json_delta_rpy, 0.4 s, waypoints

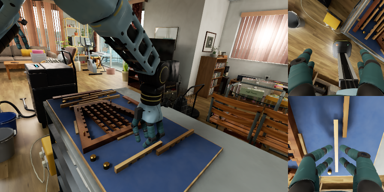R 208 -601 78, 0 1 -100, -56 -83 0, 16, tips 19 -16 131, 19 16 131, -19 16 131, -19 -17 131. L 385 143 308, 0 0 -100, 0 -100 0, 112, tips 19 66 131, 19 -66 131, -19 -66 131, -19 66 131. Base. Camera -172 -666 372, 91 21 -35, 25 -97 8

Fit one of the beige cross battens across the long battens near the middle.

{"right": {"position": {"x": 0.3, "y": -1.6, "z": -46.2}, "rotation": {"roll": -0.3, "pitch": 0.1, "yaw": 0.3}, "thumb": {"thumb_x": 0.0, "thumb_y": 0.6, "thumb_z": -0.1}, "index": {"index_x": 0.0, "index_y": -0.4, "index_z": 0.3}, "middle": {"middle_x": 0.0, "middle_y": -0.5, "middle_z": 0.2}, "ring": {"ring_x": 0.0, "ring_y": -0.1, "ring_z": 0.0}}, "left": {"position": {"x": -0.1, "y": 0.2, "z": 0.0}, "rotation": {"roll": 0.0, "pitch": -0.1, "yaw": 0.0}}, "base": {"forward": 0.0, "left": -0.1, "turn_left": 0.0}}
